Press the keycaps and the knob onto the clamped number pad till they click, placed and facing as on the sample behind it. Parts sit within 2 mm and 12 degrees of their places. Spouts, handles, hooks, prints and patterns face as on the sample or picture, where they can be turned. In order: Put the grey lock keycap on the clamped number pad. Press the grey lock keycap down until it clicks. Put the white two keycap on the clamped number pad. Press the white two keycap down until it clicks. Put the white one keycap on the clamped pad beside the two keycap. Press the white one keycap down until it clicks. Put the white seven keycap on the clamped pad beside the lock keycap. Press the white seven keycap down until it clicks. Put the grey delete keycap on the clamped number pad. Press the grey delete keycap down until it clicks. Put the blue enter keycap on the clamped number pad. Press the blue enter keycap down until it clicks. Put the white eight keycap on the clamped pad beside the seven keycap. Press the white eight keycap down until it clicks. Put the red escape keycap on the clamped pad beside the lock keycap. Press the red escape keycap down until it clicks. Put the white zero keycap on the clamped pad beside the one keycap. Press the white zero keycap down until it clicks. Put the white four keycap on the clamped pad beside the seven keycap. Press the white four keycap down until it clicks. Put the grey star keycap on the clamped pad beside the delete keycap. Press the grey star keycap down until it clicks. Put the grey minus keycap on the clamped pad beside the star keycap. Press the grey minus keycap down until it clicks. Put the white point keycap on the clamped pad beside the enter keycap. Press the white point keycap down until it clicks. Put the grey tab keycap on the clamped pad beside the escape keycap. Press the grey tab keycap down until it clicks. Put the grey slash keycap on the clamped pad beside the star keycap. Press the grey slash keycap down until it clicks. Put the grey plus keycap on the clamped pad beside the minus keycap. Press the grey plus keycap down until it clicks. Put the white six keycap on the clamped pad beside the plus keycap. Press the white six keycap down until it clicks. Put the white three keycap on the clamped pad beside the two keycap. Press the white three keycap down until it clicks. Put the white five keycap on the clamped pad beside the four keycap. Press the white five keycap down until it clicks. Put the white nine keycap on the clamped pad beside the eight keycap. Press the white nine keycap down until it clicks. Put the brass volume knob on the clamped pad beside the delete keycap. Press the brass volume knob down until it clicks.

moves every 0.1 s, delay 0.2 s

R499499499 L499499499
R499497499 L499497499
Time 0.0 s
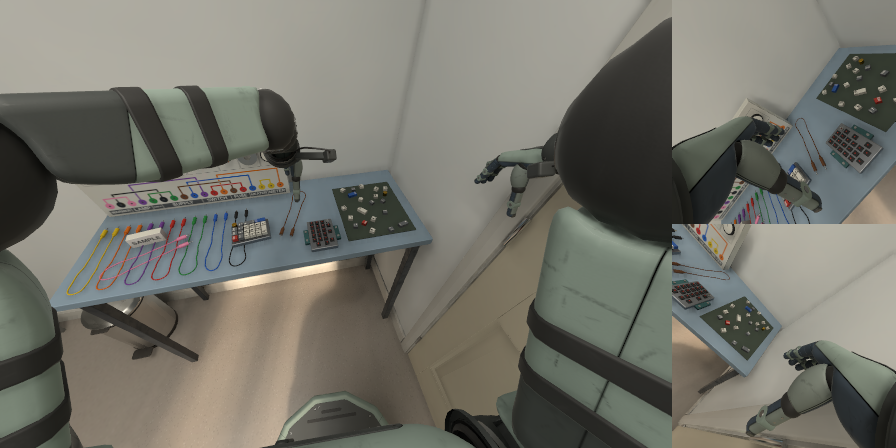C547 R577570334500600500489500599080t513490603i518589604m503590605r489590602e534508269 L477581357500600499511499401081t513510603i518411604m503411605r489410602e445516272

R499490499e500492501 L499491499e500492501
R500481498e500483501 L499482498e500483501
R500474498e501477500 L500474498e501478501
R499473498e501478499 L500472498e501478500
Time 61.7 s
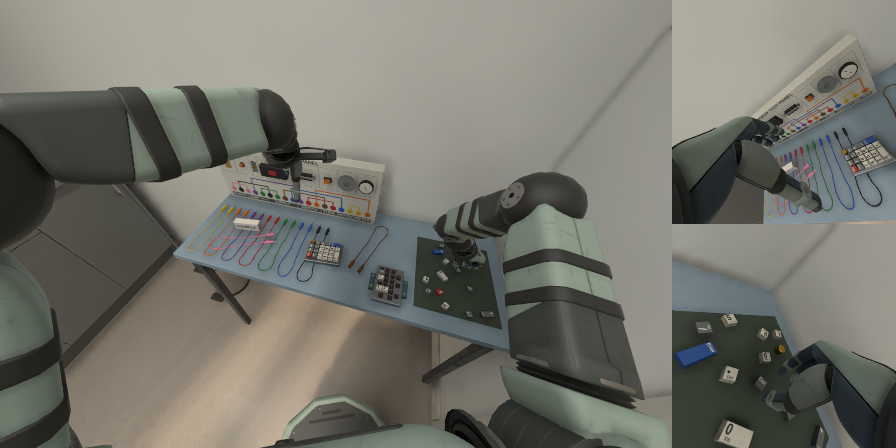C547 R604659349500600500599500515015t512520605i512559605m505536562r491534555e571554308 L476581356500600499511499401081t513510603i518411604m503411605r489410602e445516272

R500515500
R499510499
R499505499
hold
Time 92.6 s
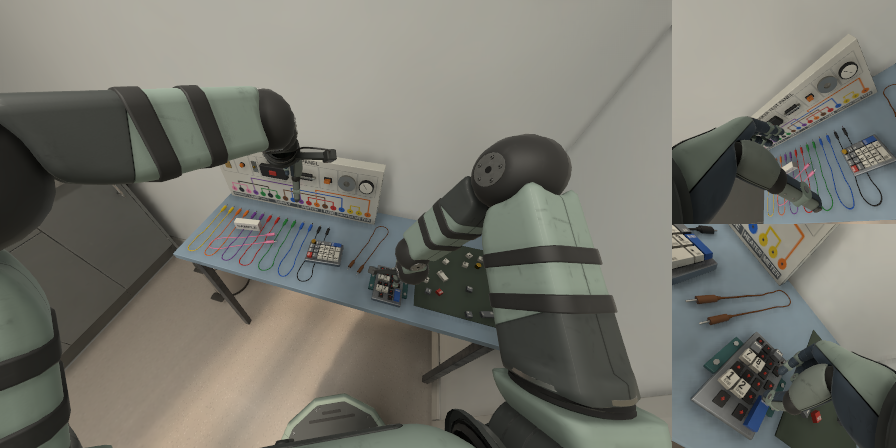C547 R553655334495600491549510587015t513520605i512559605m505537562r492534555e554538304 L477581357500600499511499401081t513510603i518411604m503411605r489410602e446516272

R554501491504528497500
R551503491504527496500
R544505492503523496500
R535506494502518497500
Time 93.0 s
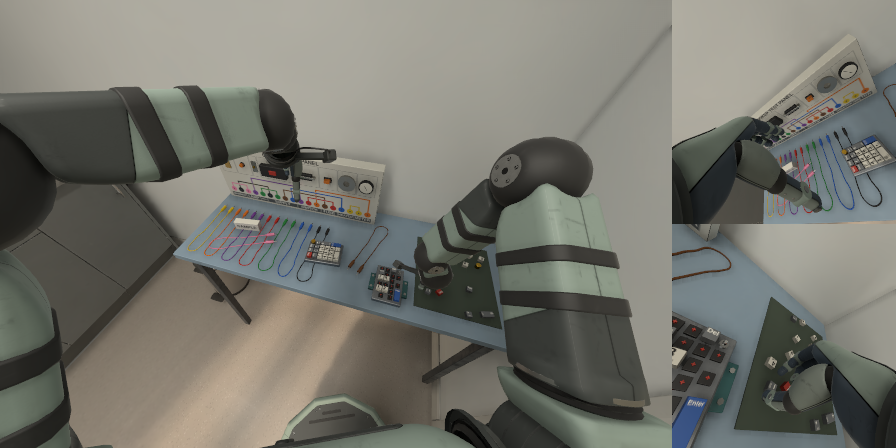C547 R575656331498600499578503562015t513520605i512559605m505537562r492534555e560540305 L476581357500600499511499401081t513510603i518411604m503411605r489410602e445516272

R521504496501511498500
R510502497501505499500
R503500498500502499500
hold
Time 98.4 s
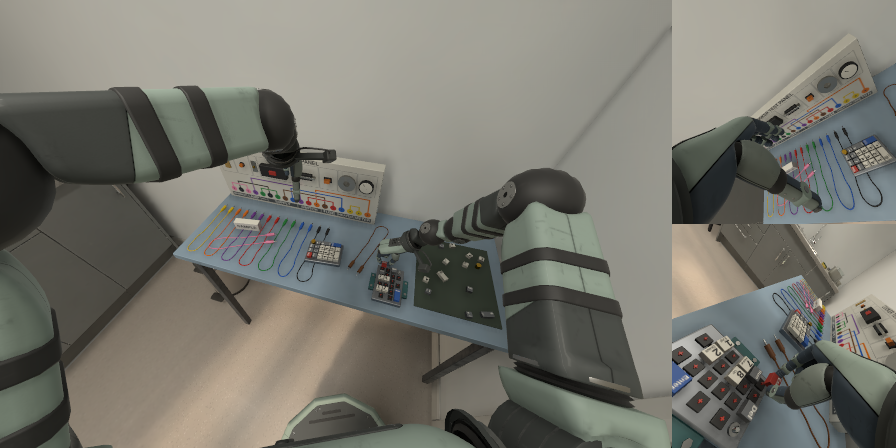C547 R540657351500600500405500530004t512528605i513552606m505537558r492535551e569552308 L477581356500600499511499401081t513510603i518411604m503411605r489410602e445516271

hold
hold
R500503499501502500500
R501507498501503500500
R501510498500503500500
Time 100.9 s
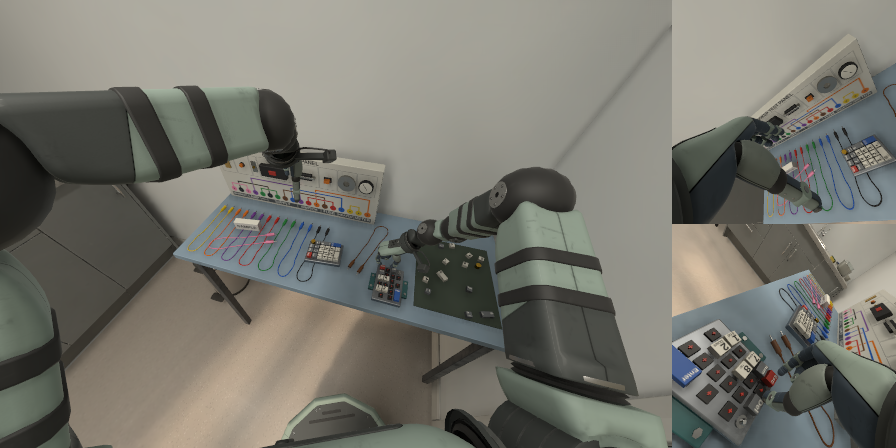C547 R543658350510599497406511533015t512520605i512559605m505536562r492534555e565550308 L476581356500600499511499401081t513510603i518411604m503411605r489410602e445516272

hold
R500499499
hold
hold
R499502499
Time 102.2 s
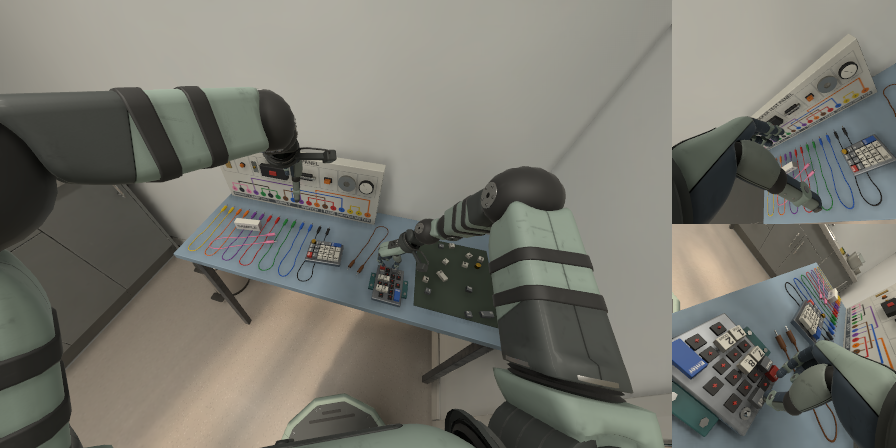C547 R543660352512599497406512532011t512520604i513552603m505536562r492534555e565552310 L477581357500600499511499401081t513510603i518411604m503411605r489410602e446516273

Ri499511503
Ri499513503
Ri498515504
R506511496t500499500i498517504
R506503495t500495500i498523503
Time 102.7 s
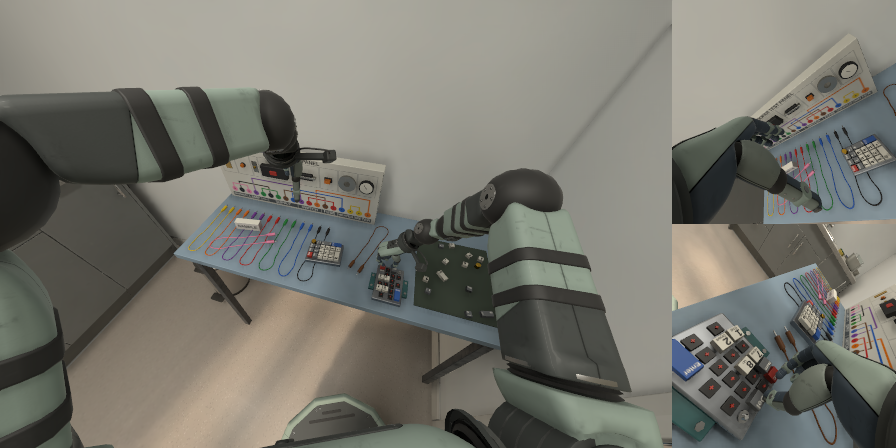C547 R543660352511599497406512532010t512521604i514551603m505536562r492534555e565553310 L477581357500600499511499401081t513510603i518411604m503411605r489410602e446516273

R505495496t500492500i498529501
R502493497t500492500i499530499
R500492498i500522497
R505491497500503500500i501496500
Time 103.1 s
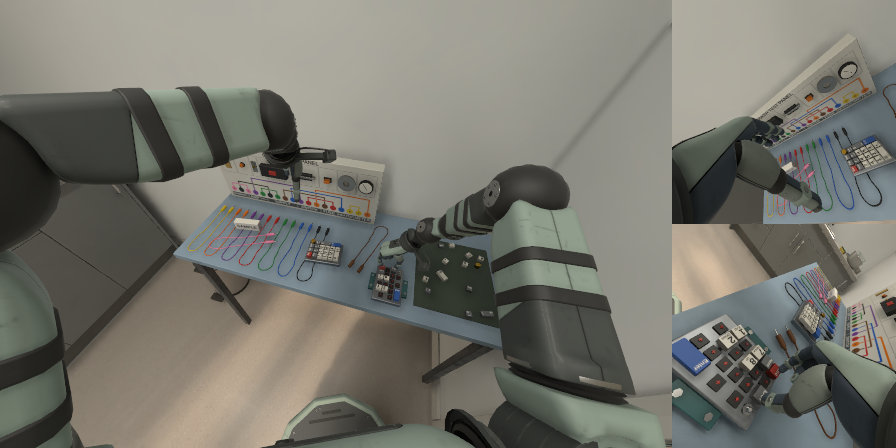C547 R544658350513599495406514532032t512513605i512580605m505536562r492534555e564550308 L476582357500600499511499401081t513510603i518411604m503411605r489410602e445516272

R514491496501508501500i501486501
R529494496501515502500i500486501
R542496496502522503500i500492500
R554498495502528504500
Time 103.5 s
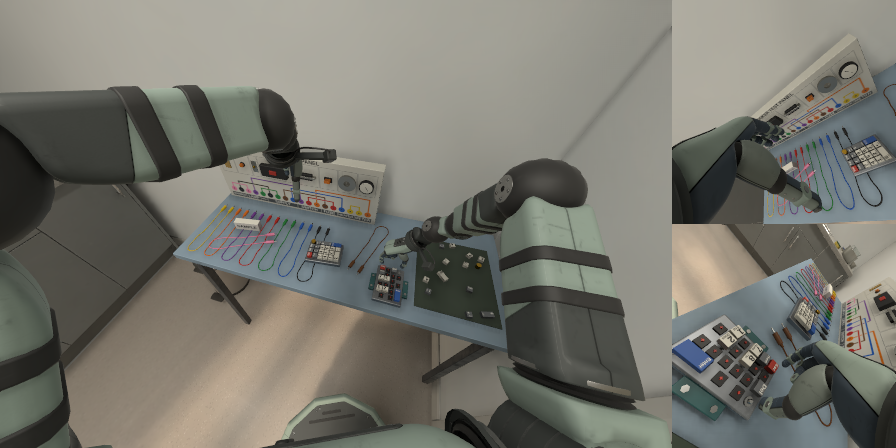C547 R550656349511599495410512543029t512511604i513571605m505536562r492534555e569547306 L477581356500600499511499401081t513510603i518411604m503411605r489410602e446516272

R559499494503531504500
R561500493504532504500
R557500492504531503500e539503478
R549500493503526502500
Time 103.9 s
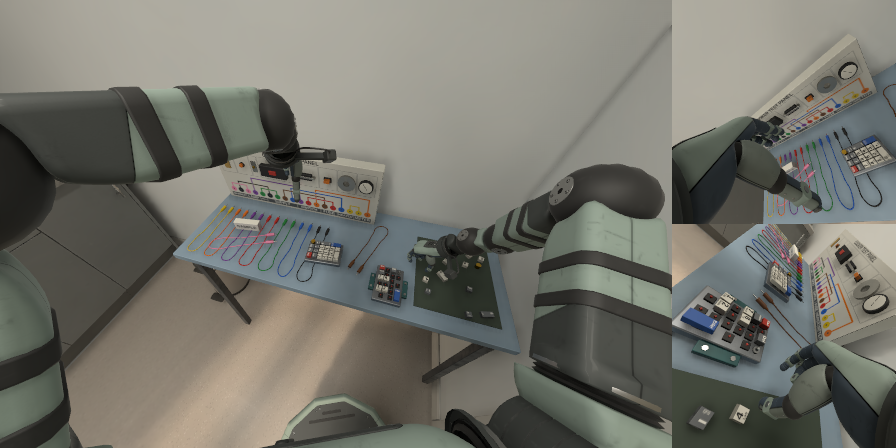C547 R576656347502600497440504580028t512512605i513568605m505536562r492534555e585546298 L476581356500600499511499401081t513510603i518411604m503411605r489410602e445516272

R537501495503520501500
R524501498502513500500
R511500499501507500500
R503499499
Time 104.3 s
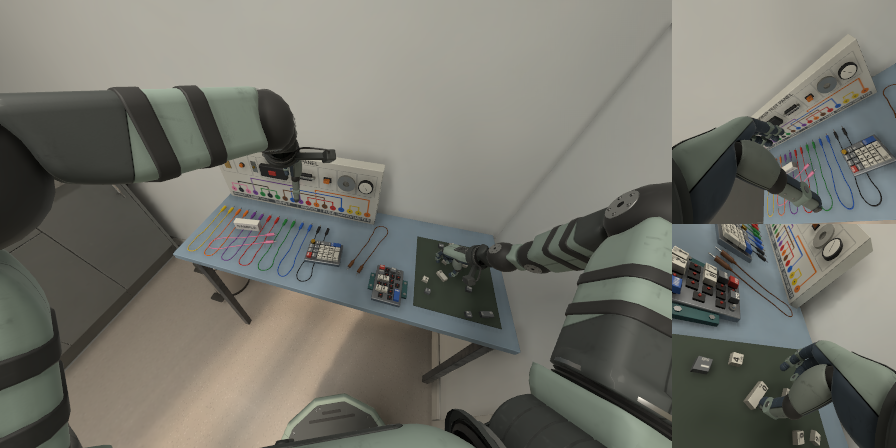C547 R590656345500600500462500593028t512512605i513568605m505536562r492534555e595547292 L476581357500600499511499401081t513510603i518411604m503411605r489410602e445516272

hold
hold
hold
R498504499
R497509499
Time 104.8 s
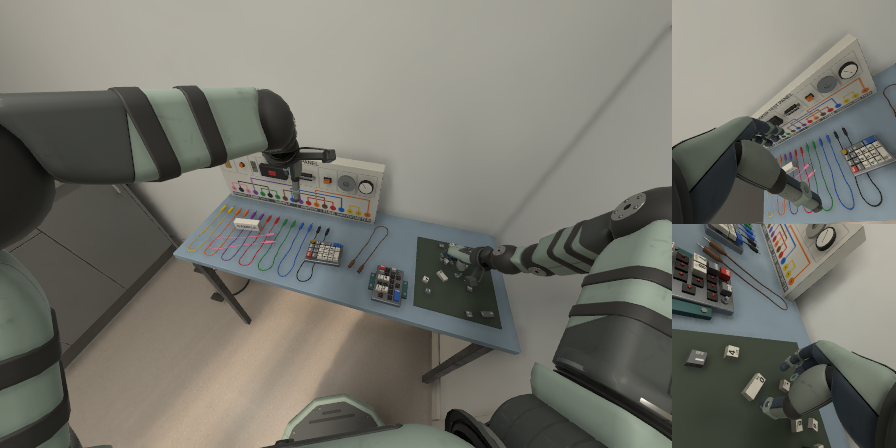C547 R590656345500600500463500593028t512512605i513568605m505536562r492534555e595547291 L476581357500600499511499401081t513510603i518411604m503411605r489410602e445516272

R497514498
R497516498
R498516498
R499514499
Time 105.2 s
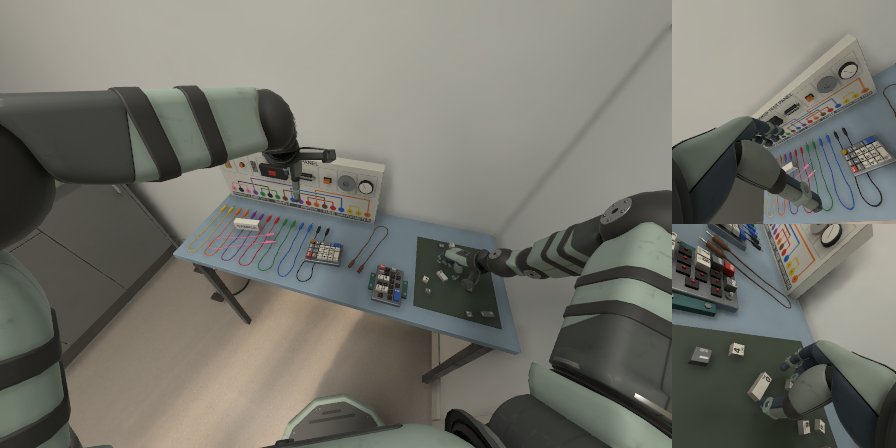C547 R589663345500600500463500593028t512512605i513568605m505536562r492534555e595551293 L476581357500600499511499401081t513510603i518411604m503411605r489410602e445516272

R499510499
R499506499
hold
hold
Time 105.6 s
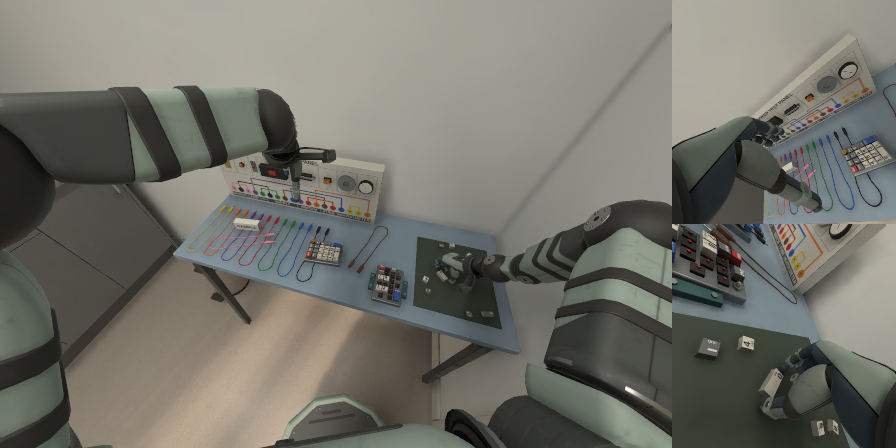C547 R589667345500600500463500593028t512512605i513568605m505536562r492534555e596556295 L476581357500600499511499401081t513510603i518411604m503411605r489410602e445516272

hold
Rt501502500i500497500
Rt501504500i500495500
hold
Rt500504500i500495500
Rt500504500i500495500
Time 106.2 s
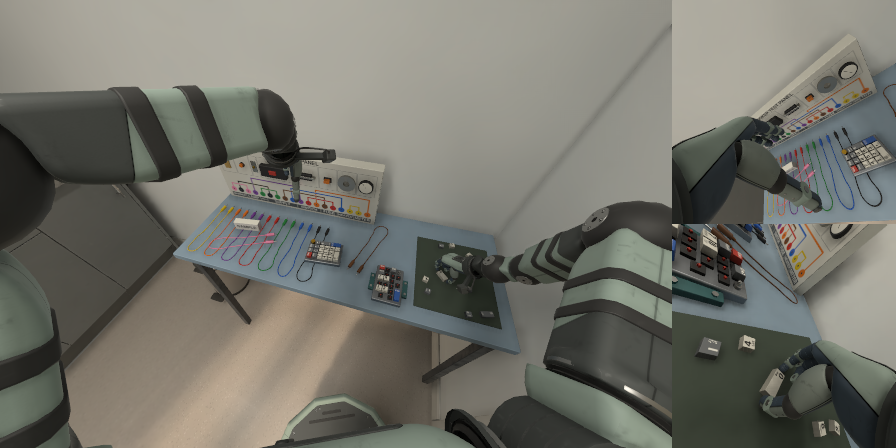C547 R589667345500600500463500593021t513515605i513562605m505536562r492534555e596556295 L476581357500600499511499401081t513510603i518411604m503411605r489410602e445516272

Rt500504500
Rt500502500i500498500
Rt500505499i500495499m500500498r500500498
R500493499m500500497
R500482498t500507499i501493499r500500497
R498475498m500500497
R496476497500498500500m500500497r500500498
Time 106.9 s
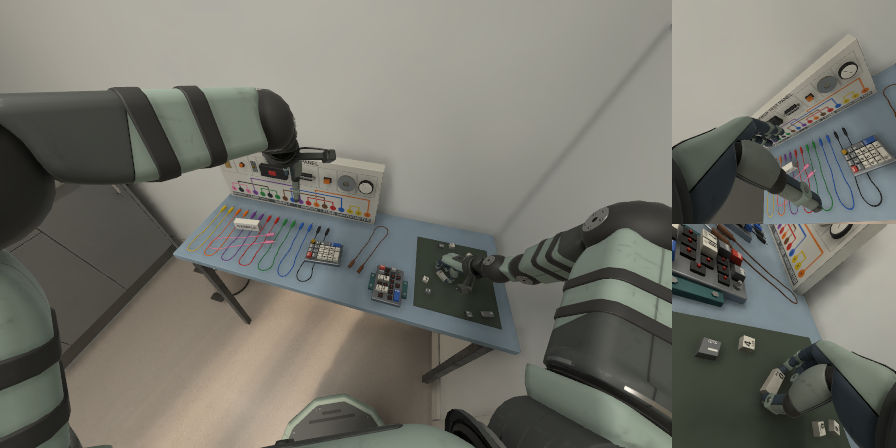C547 R589664345500600500463500593019t513517604i512561605m505536560r492534553e595553294 L476581357500600499511499401081t513510603i518411604m503411605r489410602e445516272

R489481496500495500500r500500498
R480486493500491500500
R469491489500486500500
R459495485500481500500m500501499r500501499
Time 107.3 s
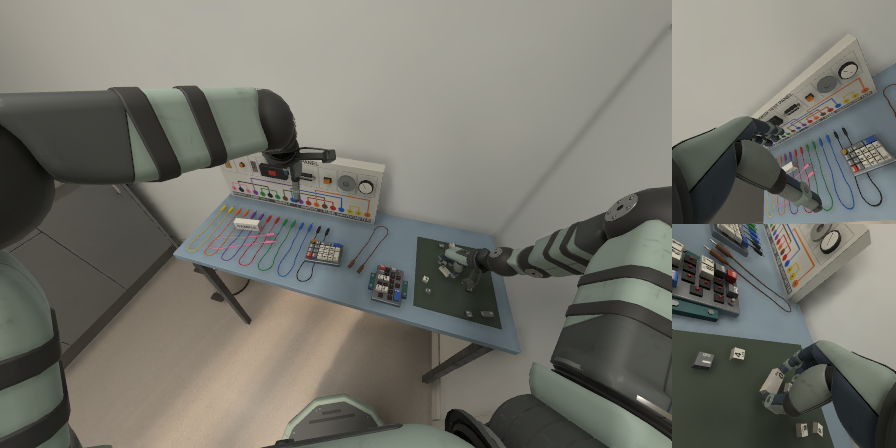C547 R585656344500600500457500590019t513517605i513561605m505536557r492534551e593546292 L476581357500600499511499401081t513510603i518411604m503411605r489410602e445516272

R451497484500478500500
R449499483500477500500
R449499482500476500500
R450500482500476500500
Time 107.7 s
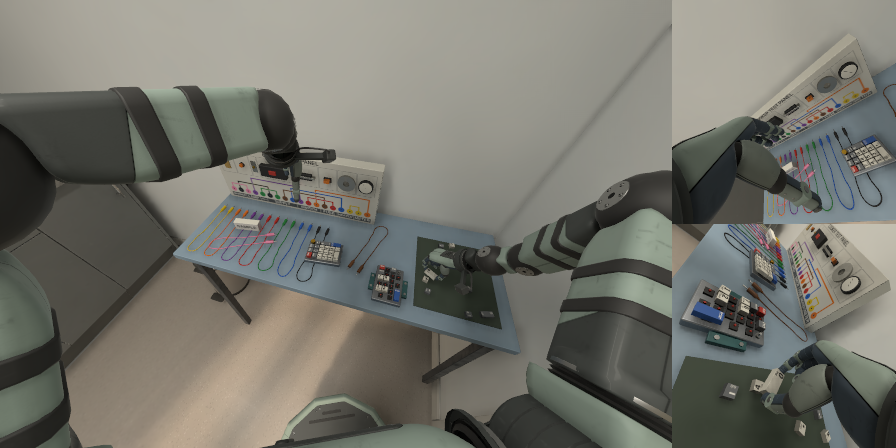C547 R570655339500600500436500577019t513517605i513561605m505537556r492535550e587543296 L476581357500600499511499401081t513510603i518411604m503411605r489410602e445516272

R449501482500477500500
R450503483500477500500
R455503484500479500500e476504512
R463503487500483500500e481505509
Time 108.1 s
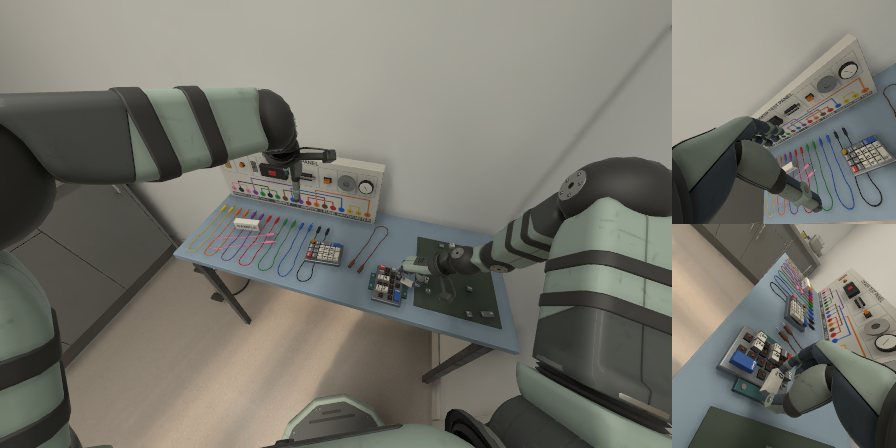C547 R549655332500600500414500551020t513517605i513561605m505537556r492535550e576543301 L476581357500600499511499401081t513510603i518411604m503411605r489410602e445516272

R474503490500488500500
R485502494500493500500
R493500497
hold
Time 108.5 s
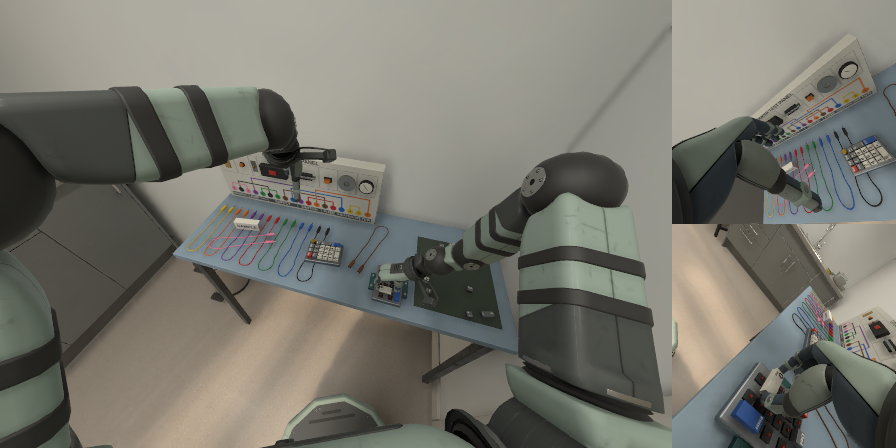C547 R535657328500600500405500530020t513517605i513561605m505537556r492535550e570544304 L477581357500600499511499401081t513510603i518411604m503411605r489410602e446516272

hold
hold
R500503499500501500500
R500507499500502500500
R499511498
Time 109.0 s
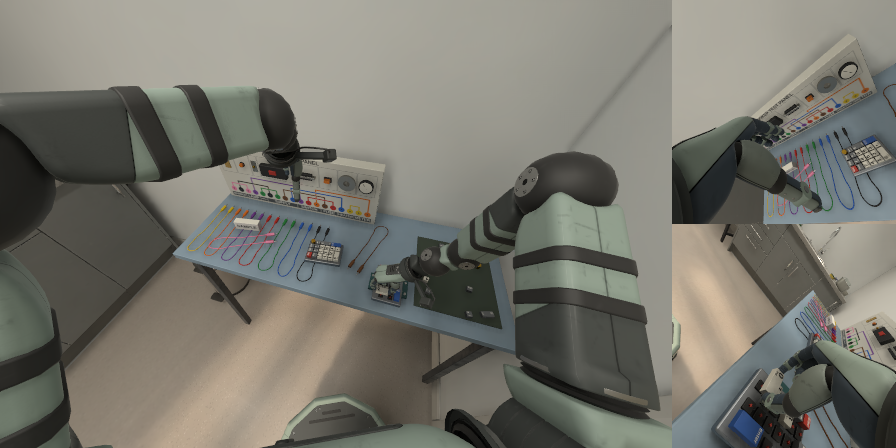C547 R535657328500600500405500530020t513517605i513561605m505537556r492535550e570544304 L477581357500600499511499401081t513510603i518411604m503411605r489410602e446516272

R499511499
R499508499
Rt501506499i500494499
R500500499
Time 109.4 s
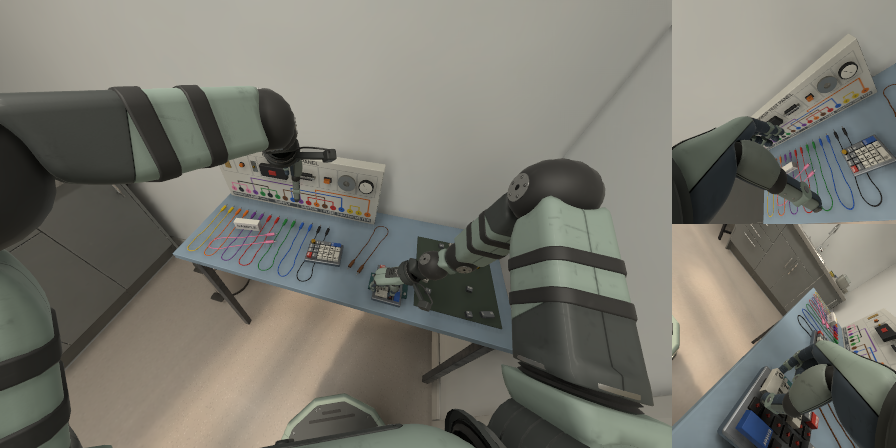C547 R534661327500600500405500531020t513517605i513561605m505537556r492535550e570548306 L477581357500600499511499401081t513510603i518411604m503411605r489410602e445516272

hold
hold
hold
R499500498t500503500i500497500
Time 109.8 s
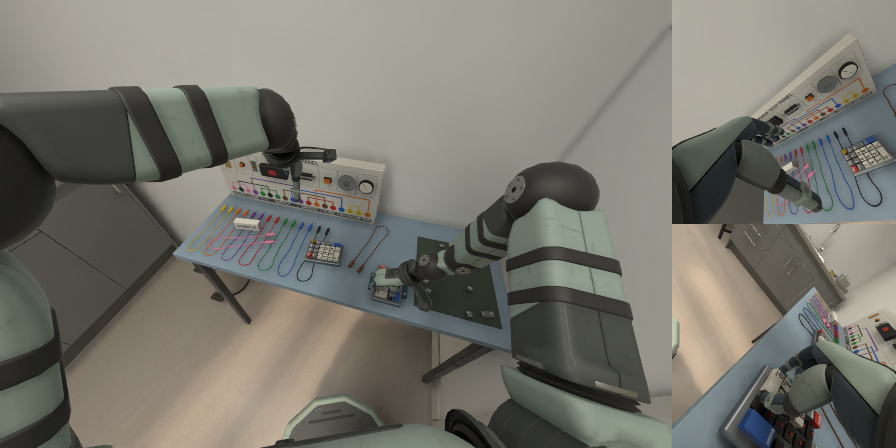C547 R535662328500600500405500531019t513517605i512561605m505537556r492535550e570548306 L477581357500600499511499401081t513510603i518411604m503411605r489410602e445516272

Rt499500500i500499500
R499500498t500499500i500501500
R499500499
Rt500499500i500501500
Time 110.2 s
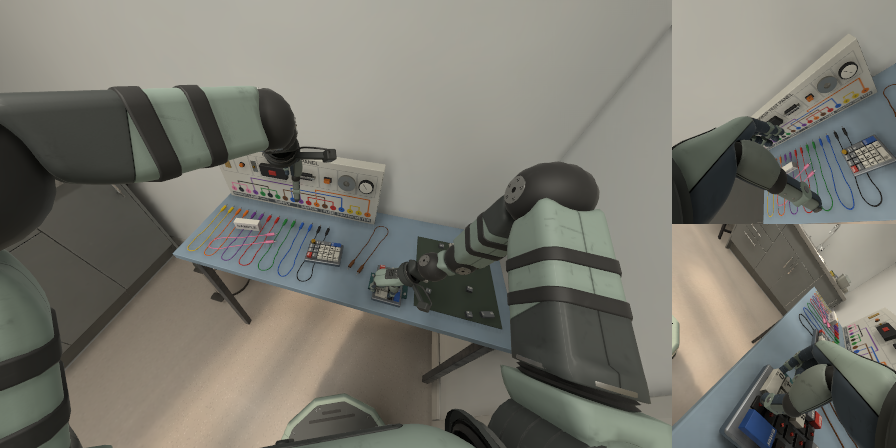C547 R534662327500600500405500531021t513516605i512562605m505537556r492535550e570549306 L477581357500600499511499401081t513510603i518411604m503411605r489410602e445516272

Rt500498500i500501500
R500496499t500494500i500505500
R500493499t500493500m500499503r500499503
R501491499t500493500m500499504r500499504
R502490498500500498500t500499500m500500505r500499504
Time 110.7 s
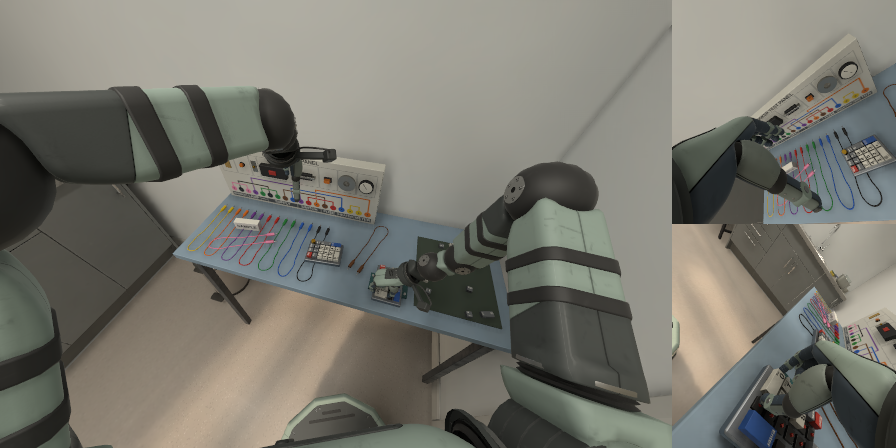C547 R535661327500600500405500531027t513511605i512566606m505537556r492535550e570547306 L477581357500600499511499401081t513510603i518411604m503411605r489410602e445516272

R505491497499500496500r500500503
R507494497498500494500t500502500m500500502
R510496497498500493500
R511497496498500493500m500500501
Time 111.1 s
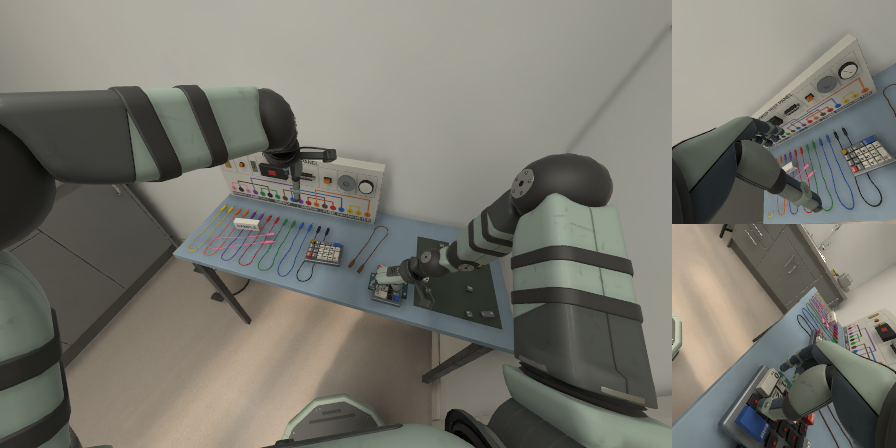C547 R537658327505600498405505531029t513510605i512567605m505537561r492534555e568543304 L477581357500600499511499401081t513510603i518411604m503411605r489410602e445516272

R508498497499500495500
R505499497499500496500i501500500
hold
hold
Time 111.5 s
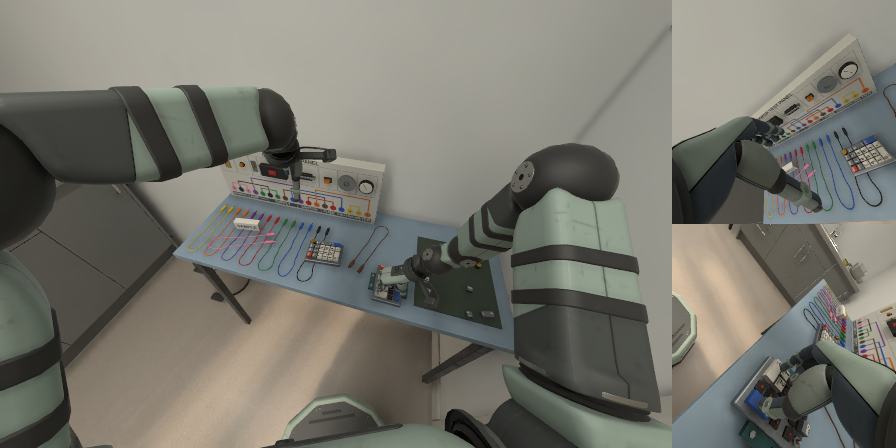C547 R541657326512599496406513531029t513511605i512567605m505537562r492534555e566540303 L477581357500600499511499401081t513510603i518411604m503411605r489410602e446516272

hold
R500502500
R500504500
R500505499
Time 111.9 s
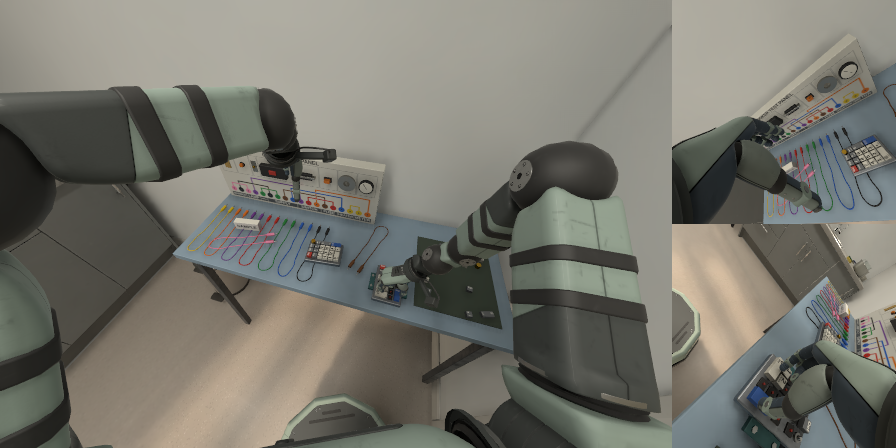C547 R541658326513599496406514531029t513511605i513567605m505537562r492534555e565541304 L477581357500600499511499401081t513510603i518411604m503411605r489410602e446516272

R500506499
R500507499
R501510498i500502500
R502512498
